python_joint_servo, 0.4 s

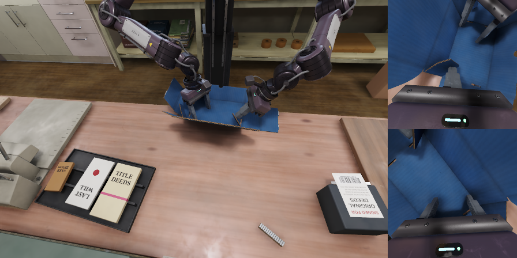R joints 18 42 -53 105 -54 -47 70, 386 -117 817, 21 19 -96, 66 -76 0, 70. L joints 31 27 -47 80 -69 -18 17, 448 25 850, -3 -56 -83, -100 6 0, 0. Torso joints 831. Base. Camera 908 -124 1390, -60 -4 -80, 3 100 -7
right.servo_j([0.312, 0.741, -0.918, 1.831, -0.938, -0.812, 1.221])
right.gripper.move(0.070)
left.servo_j([0.545, 0.471, -0.823, 1.397, -1.204, -0.316, 0.304])
left.gripper.move(0.000)
torso.move(0.831)
base.move(0.000, 0.000, 0.000)

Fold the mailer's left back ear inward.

right.servo_j([0.308, 0.736, -0.928, 1.814, -0.914, -0.810, 1.203])
right.gripper.move(0.069)
left.servo_j([0.482, 0.581, -0.782, 1.498, -1.218, -0.277, 0.303])
